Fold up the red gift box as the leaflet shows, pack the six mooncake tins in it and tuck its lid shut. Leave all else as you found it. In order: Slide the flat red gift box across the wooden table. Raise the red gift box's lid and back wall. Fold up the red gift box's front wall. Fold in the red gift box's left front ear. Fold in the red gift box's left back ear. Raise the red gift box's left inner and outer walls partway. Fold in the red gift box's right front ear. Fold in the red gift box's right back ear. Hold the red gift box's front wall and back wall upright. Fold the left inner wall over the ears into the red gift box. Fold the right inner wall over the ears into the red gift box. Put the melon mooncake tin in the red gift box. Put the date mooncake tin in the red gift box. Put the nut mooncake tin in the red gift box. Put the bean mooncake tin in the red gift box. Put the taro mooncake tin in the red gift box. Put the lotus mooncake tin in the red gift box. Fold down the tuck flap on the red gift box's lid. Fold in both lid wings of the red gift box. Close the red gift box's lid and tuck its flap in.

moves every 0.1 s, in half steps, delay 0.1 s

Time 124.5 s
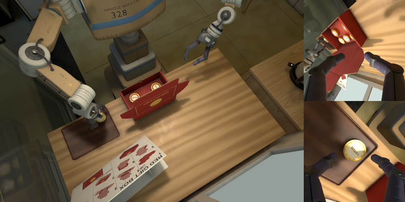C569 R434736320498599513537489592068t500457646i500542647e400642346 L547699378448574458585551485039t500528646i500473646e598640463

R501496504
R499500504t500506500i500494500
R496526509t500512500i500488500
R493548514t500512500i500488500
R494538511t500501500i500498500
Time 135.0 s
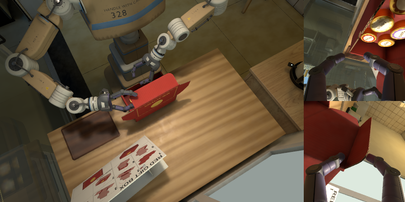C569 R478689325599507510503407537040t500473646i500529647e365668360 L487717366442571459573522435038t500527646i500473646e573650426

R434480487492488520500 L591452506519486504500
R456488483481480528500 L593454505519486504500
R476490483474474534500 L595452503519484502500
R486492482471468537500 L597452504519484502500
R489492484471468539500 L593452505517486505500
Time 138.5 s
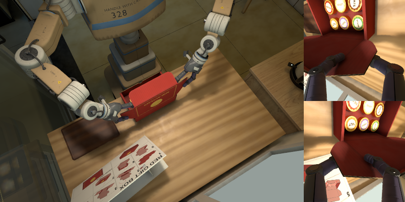C569 R475708316555582515569446548038t500473646i500528647e399644346 L534708351460582459576555536038t500528646i500473646e579644431

R499510523511552502500t500499500 L484512513508448509500
R503508522508550498500 L484508511504448509500i500500501
R505506524507552494500 L482506510498448509500
R510504527506550489500 L477504509491450508500
R512504528500546482500 L471504506485454507500
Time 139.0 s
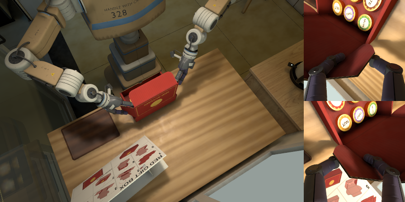C569 R475710320559581494581442509038t500472646i500526647e386651348 L531710353476581446548558566038t500527646i500473647e581649433

R517502535488540474500i500501500e462528516 L462500504474460503500
R520496537482528473500 L462496502469472498500
R510496516494504493500 L486496503490494500500i500500499
R492500491511482512500 L517500505515516503500t500498499
R476500493515472513500t500502500 L525500521519528504500
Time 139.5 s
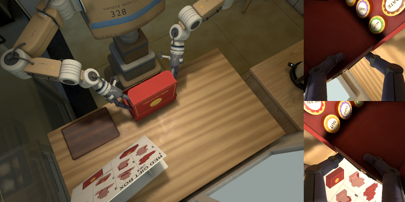C569 R477710324565573479575433496040t500470646i500527647e379655351 L526711353486574434533566567039t500529647i500473647e580652432

R462498512511472506500t500503500 L515498542509528506500t500498499
R448478527512480500500 L504478560502520512500
R443454530515488495500 L503452565504512518500
R449432519524496495500t500501499 L514432556509504523500
R461422498533502499500t500500499 L524424536516498527500
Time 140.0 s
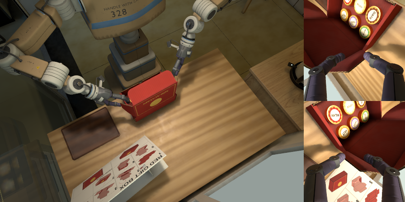C569 R464703329567574499574433499037t500473646i500527647e369651355 L528703366467575442535567566038t500527646i500473646e590650444

R491440467541506502500t500499500 L538440494521494534500e513478522
R523464442546506503500e595468458 L544464454525494540500t500501500e496490493
R538482435546506503500e622458456 L544480436522494538500
R539484441539506502500e634450468 L540482439519494533500
R535492450537506502500e655456478 L533490450519494531500
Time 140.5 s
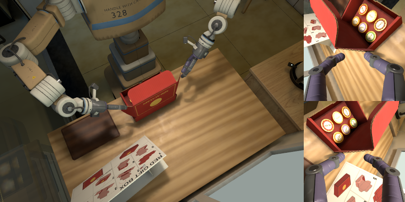C569 R467694318566571523575440472038t500472646i500527647e385645349 L537694357448572453513561578038t500528646i500473646e590647444

R533494452535510501500e668482492 L526496456519494533500
R533494454535510499500e653528501 L520504457519492535500
R530516486539508500500 L500522469520492537500
R520536516541504502500 L481536486519492535500
R508532521529504500500 L481526498513494522500
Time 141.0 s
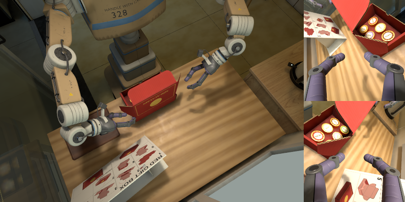C569 R477697309568559544573456447038t500472646i500527647e422649347 L540697347428559463490544589039t500528646i500473646e577650430

hold
R498500511502502500500 L497498505500500502500
L499498506
hold
hold
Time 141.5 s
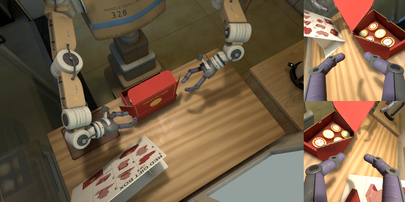C569 R477699310568557546572459444038t500472646i500527647e423652347 L539699346426557464488541590039t500528646i500473646e576651428

hold
L497498507
L496496509
hold
hold
hold
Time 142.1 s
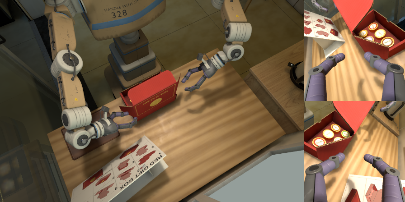C569 R477699310568557546572459444038t500472646i500527647e423653347 L539699347426557464488541590039t500528646i500473646e577651429

R497498525495504497500e466470495 L481500518497500496500
R494498548491504496500e427450491 L465498530493500495500
R494494560 L459496531493500495500
R505494552496498501500 L459496519
R519498541 L460500504
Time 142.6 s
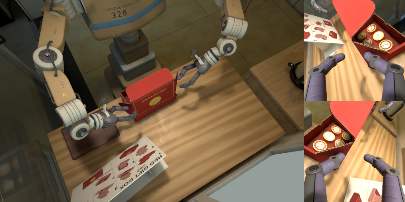C569 R476699318570557542570455445038t500472646i500527647e411646345 L532699351428558462489545589038t500528646i500473646e582656434

R526500536500500498500 L462500494498498502500
R523504534500508488500 L468502494487490505500
R516506527496518478500 L477506499475480507500t500498501
R508504517494528471500e386594522 L484506503469472510500
R504500511491530467500 L489504504468472511500
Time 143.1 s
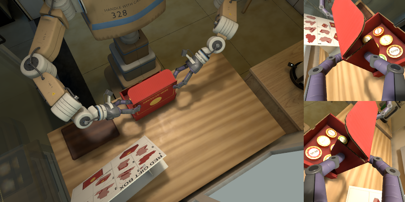C569 R481701324580550533558446440038t500472646i500527647e390661347 L525700349431549446477556580038t500528646i500473646e587669442

R499504516485522466500 L486508513464480505500
R493510526479512466500 L484514524463488498500
R486514533473502469500 L482518532461496490500
R481516539468498472500i500499500 L479520537460502486500
R480518541466494472500 L478522539460506484500t500501500i500502500
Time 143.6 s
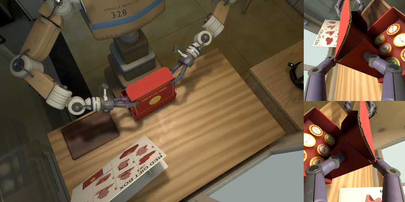C569 R479703330594531516535421449040t500473646i500529647e371674358 L521703355438530427473579555040t500527646i500471647e590684456

R478520543464492473500 L478522541459508482500i500503500
R481526539464488473500i500497499 L481526537459512482500i500504500
R485530534466484474500i500496499 L484532530462516483500e495524524
R488534529466480476500 L485536528464518483500i500505500e493518514
R487534527467480478500i500495499 L487534525464520483500e492518510
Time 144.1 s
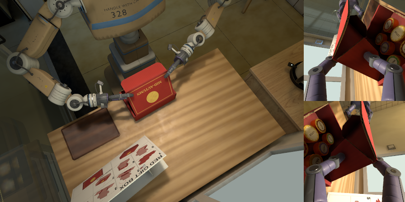C569 R474709338597516519520405477040t500472646i500529647e365678364 L516709363434515426490595529040t500527646i500471647e589691464

R487534527467480478500i500495499 L487534525465520481500t500501500i500505499
R489532525469480480500 L487532525468520482500i500505499
R493520518479486486500i500494499 L491520518477514488500
Li500504499
hold
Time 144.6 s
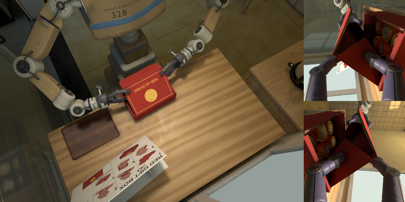C569 R471716343595506531506400503039t500472646i500527647e368683364 L513716368425507434506600504039t500529646i500473647e587695466

Lt500499500
Li500503499
R499496504499498506500t500495500i500502500 L501498504505500495500t500504499i500496499
R492496502495494524500t500494500i500503500 L504496511517504484500t500505499i500495499
R486494501490492541500t500494500i500504500 L508494519529506472500t500505499i500494499
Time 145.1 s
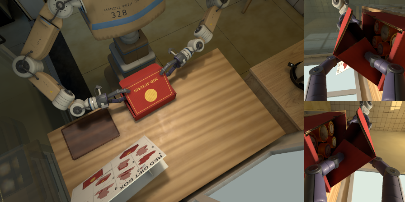C569 R470716343594514532513401504044t500468646i500529647e367680362 L514716369425514435511599509045t500532646i500471646e589692465

R484492499487490546500i500504500 L510492520534506466500t500503500i500496500
R484492501493492544500 L510492518536506474500i500497500
R487492505512498538500i500501499 L505494515540500494500t500502500
R490492510529504531500i500500499 L499494515541496510500t500495500i500509499
R492492512538508527500t500502499i500496499 L497492513541492520500t500488498i500519496
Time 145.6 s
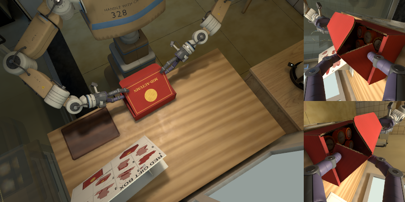C569 R466716343583543537545411504053t500465646i500534647e368670358 L515716373428543446525589537054t500536645i500465646e593681460

R494492511540508526500t500507499i500489499 L497492513542492524500t500480496i500530492
R496492511540508524500t500512498i500483497 L497492513542490524500t500502501i500498501
R496490511540510524500t500500501i500502501 L497492513541490522500t500509502i500489502
R496488511538510527500t500496501 L497490513541492522500t500515503i500481504
R496488511539508529500t500493501i500511502 L496488511543492520500t500506501i500489501e496484480
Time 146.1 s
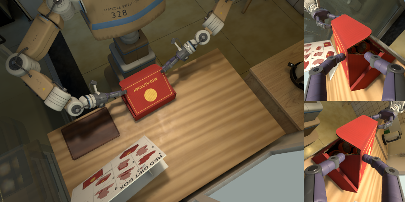C569 R464715346576546546562428469038t500471646i500525646e372668355 L514715376423546457504572570043t500531646i500471646e593679457

R496486509537508531500i500507501 L497486507544492517500t500501500i500498500
R498484509535508532500t500499500i500504500 L497484507544492515500
R498484509536506533500e546476476 L498484509546492517500i500503500
R498484509535506532500t500501500i500499500e545470479 L498484509544492515500
R500484508536508533500i500498500e545464480 L497484507546494515500i500503500
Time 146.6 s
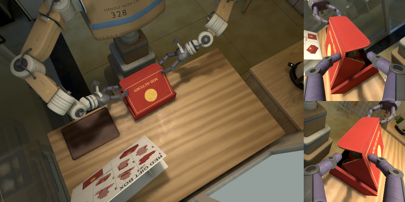C569 R463712347566549557575463445053t500466646i500536647e381665351 L514711378418549470488537592053t500534646i500465647e591675452

R502488510532512528500i500497500e530478488 L493486506540490514500i500504499
R511494516526524515500 L484494499526476515500
R519500523517536505500 L474500495511462514500i500504499
R523502522511542496500i500498500 L471502490502456512500i500503500
R524504516502540489500 L477506488491460508500
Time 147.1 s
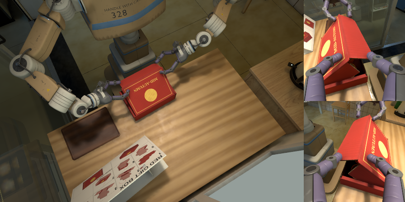C569 R467711351573544553562490422050t500467646i500534647e375668354 L509710376419544461462511592049t500534646i500468646e590681454

R517512505482524481500i500498499 L490514490474478495500
R511520496466510476500 L502522491466492483500
R508526490467502478500 L508528490467498480500
R506528491476502484500 L508528490475500487500
R508528490483502489500i500501501 L508528490482500491500i500499500
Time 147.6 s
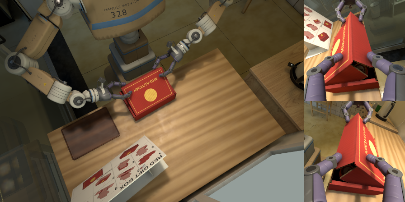C569 R470715349584540537551467421049t500466646i500532646e367673360 L509715373428540444455534583048t500534646i500469646e589688459

R506522491491500494500 L507524493491500496500
R505512495495500497500 Li500498500
hold
R500498502
Rt500502500 Li500500501
hold
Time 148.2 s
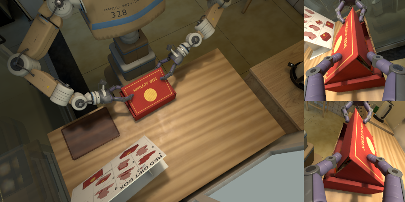C569 R471720348586539534549460423051t500466646i500533647e368675360 L510719371429539442456540580051t500534646i500467647e588691460

hold
Rt500503499i500500499 L502496500
Li500501499
Ri500499499
Lt500499500
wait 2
R501506504498500498500 L501506504496500499500e502498500
R499516504493500497500t500502500i500498500 L499516504493500497500e499504504
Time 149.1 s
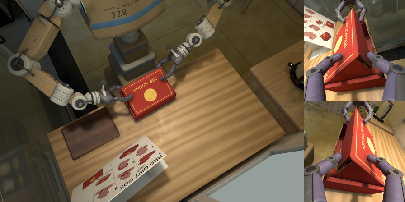C569 R471720348586539534549460423050t500467646i500533646e368675360 L510719371429539442456540581050t500534646i500468646e588691460

R494520511500500502500 L496520511502500500500t500499500
R491516516513502512500 L493516516517498505500
R493510516525502521500 L491510516531498512500i500500501
R495508515532502524500i500496500 L493506514536500517500
R495510513536500525500t500502500 L494510511539500521500i500502500
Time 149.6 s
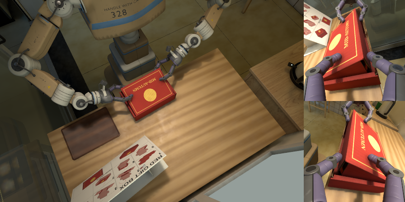C569 R469724350582542537551472419053t500467646i500536647e370676360 L508724373427542446454527584051t500533646i500465647e587690459

R496514511537500523500i500494500 L496514509537500521500
R498516509530500518500t500499500i500494500 L497516507528500517500
R499518506521500512500i500494499 L499516506519500512500
R499512506 L499512504509500506500
R499504504503500504500
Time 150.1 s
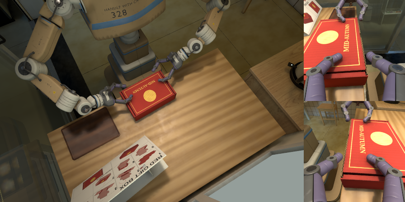C569 R468729352576543548553502415048t500467646i500532647e376678356 L507728375421543457452498588049t500533646i500467647e585691456

Ri500497500 L498498502500500500500
hold
Rt500496500i500501500 L501496504t500504500i500496500
R494476499t500485500i500515500 L507474507t500516500i500485500
R485448495t500482500i500522500 L517448511t500518500i500482500
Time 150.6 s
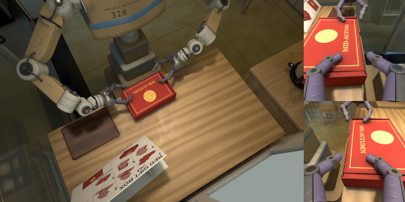C569 R468729352576544549553503415048t500467646i500531647e376677356 L507729375421543458452497588050t500533646i500467647e585691456

R465432487 L532432526
R443434483i500510500 L546434544
R430438478i500502500 L556438554
R426440477 L561444557e540454557
R423442475 L563446556
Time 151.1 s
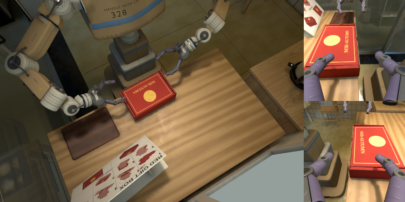C569 R457715348576544548552503415086t500449646i500552647e369669358 L517714383421544457451497587085t500551646i500450647e593684465

R423444475e487450499 L561444557
R448460486e497460495 L541462541
Re505482493 L518484519
R498496500
hold
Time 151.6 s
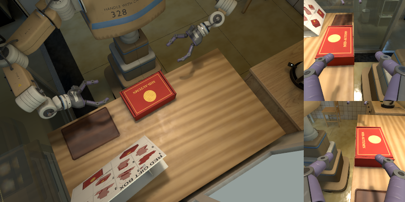C569 R442704342576544548553503415086t500449646i500551647e365660359 L529704393421544457451497587085t500551646i500450647e599674478

hold
hold
hold
R499498504
hold
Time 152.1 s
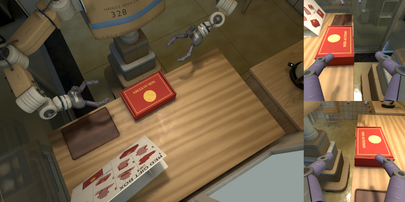C569 R442704342576544549553503415086t500449646i500551647e365660359 L529704393421544458452497588085t500551646i500450647e599674478

hold
R501496504
hold
hold
hold
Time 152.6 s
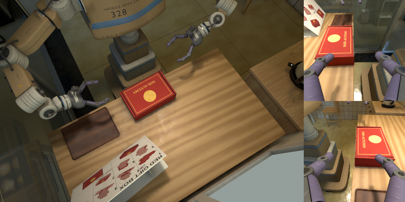C569 R442704342576544549553503415086t500449646i500551647e365660359 L529704393421544458452497588085t500551646i500450647e599674478

done
